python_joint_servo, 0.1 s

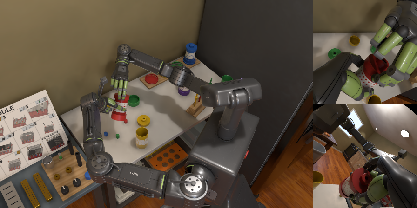R joints 75 21 -47 42 131 -107 -90, 528 -103 1094, -20 61 -77, -44 65 62, 64, tips 15 6 125, 24 86 125, 6 85 126, -10 40 66, -21 39 59. L joints 88 16 -84 67 113 -65 46, 517 -74 1048, -62 -50 -61, -79 38 48, 51, tips 13 -12 124, 24 -77 125, 8 -79 126, -10 -43 56, -22 -42 51. Torso joints 442. Base. Camera -28 694 2148, 28 -60 -75, -88 -48 5
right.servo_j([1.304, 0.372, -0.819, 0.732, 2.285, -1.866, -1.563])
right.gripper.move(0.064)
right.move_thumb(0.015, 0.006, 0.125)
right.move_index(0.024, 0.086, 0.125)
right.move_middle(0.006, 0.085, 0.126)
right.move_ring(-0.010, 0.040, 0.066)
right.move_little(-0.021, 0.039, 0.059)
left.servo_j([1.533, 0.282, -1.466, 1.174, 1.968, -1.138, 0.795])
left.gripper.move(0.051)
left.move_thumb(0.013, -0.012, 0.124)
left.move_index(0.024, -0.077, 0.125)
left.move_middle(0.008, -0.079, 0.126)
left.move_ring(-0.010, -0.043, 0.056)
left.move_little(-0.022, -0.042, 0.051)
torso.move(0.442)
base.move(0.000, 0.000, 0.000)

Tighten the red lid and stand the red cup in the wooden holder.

right.servo_j([1.245, 0.451, -0.809, 0.887, 2.304, -1.718, -1.388])
right.gripper.move(0.050)
right.move_thumb(0.015, 0.011, 0.125)
right.move_index(0.024, 0.083, 0.125)
right.move_middle(0.006, 0.083, 0.125)
right.move_little(-0.022, 0.039, 0.059)
left.servo_j([1.560, 0.316, -1.504, 1.264, 1.910, -1.067, 0.899])
left.gripper.move(0.036)
left.move_thumb(0.017, -0.054, 0.112)
left.move_index(0.021, -0.055, 0.120)
left.move_middle(0.007, -0.058, 0.120)
left.move_little(-0.021, -0.041, 0.052)
